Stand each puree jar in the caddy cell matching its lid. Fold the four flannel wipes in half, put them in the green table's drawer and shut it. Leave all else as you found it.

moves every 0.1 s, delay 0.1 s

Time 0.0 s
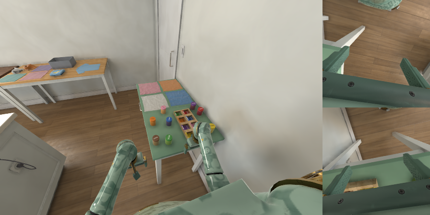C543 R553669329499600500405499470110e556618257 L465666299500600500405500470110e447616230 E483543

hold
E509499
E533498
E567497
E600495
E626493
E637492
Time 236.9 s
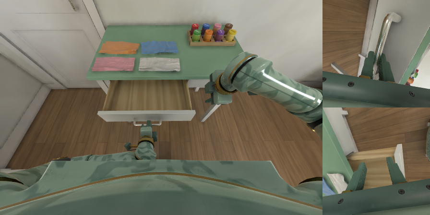C562 R551597315500594534500534406044e617566275 L485639298498556583498417556012e414606242 E500562

hold
hold
L502502496
L502502497499500500522
hold
L501500500
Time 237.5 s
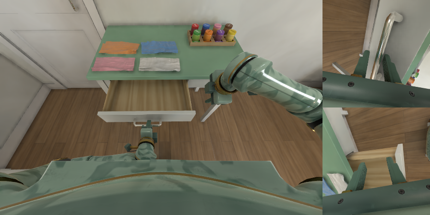C562 R551597315500594535500535406044e617566275 L486639297498557582499418557034e415606242 E500562

hold
hold
hold
Le497497512
Le496493529
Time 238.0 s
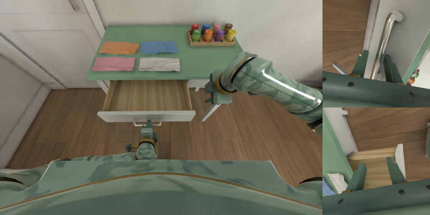C562 R551597315500594535500535406044e617566275 L486639297498557582498418557034e415606242 E500562

Le497488541
Le500486544
Le504484543
Le507483542
Le510481540
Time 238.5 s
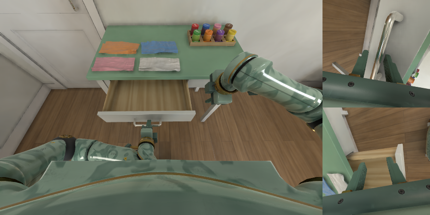C562 R551597315500594535500535406044e617566275 L486639297499557582498418557034e415600260 E500562

Le513480539
L500499500e516479538
Le519477536
Le521476533
R499499500 L500500500496500500500e516479526
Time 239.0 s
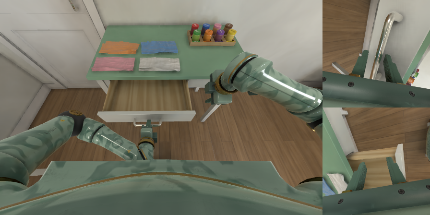C562 R551597315500594535500535406044e617566275 L486639297499557582498418557034e422590280 E500562

R498500500 L500500499492500500500e506485517
R496500500499499500500 L500500499488500500500e501483515
R495499501 L499499498484500500500
R494499501498499500500 L500497496481500500500
R493500501498499500500 L500495494481500500500
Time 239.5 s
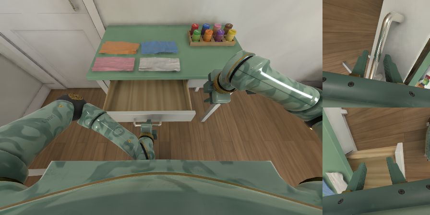C562 R550597316500594534501534406044e616566276 L486639296500569572499428569034e425579290 E500562

R491500502497499500500 L501490493481500500500
R489500504496500500500 L500484492481500500500
R486500506495500500500 L499477494483500500500
R484500507494500500500 L498471498485500500503
R482500508494500500500 L497466503486500500500
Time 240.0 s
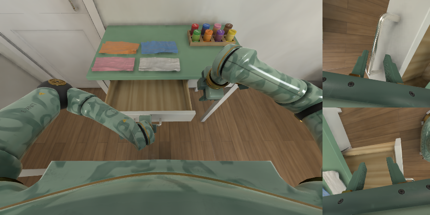C562 R544597318500596527502527404044e611565282 L486631293500590543499457590034e420568296 E500562

R480499509493500500497 L496462507487500500500
R479500510493500500497 L495461510487500500500
R480500510493500500500 L495463512487500500500
R481501510494500500500 L494469522489499499500
R483501509494500500500e480501511 L493477533490499499500
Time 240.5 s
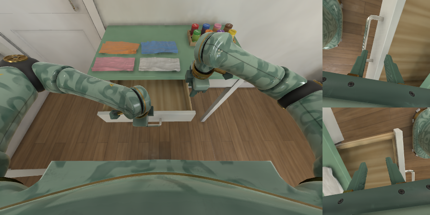C562 R533597323500599514502514401041e601563291 L483612298500598521499479598037e413551300 E500562

R484502508495500500500 L491483540491500500500
R484502507495500500500 L491485542492500500503
R484502507495500500500 L491486542493500500500
R485502507495500501500 L492486542493500500500
R487502506496500501500 L493487535494500500500
